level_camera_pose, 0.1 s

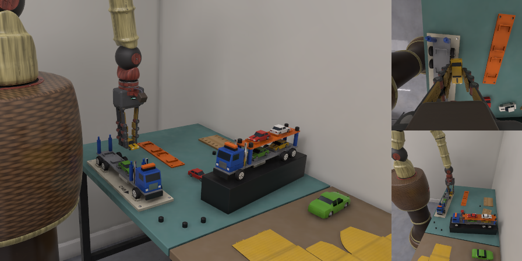R -204 471 1232, -1 100 1, 73 0 68, 30. Base. Camera 573, 1 33 94, 100 -4 0
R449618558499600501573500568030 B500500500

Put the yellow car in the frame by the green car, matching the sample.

R440619554499600500580500560021
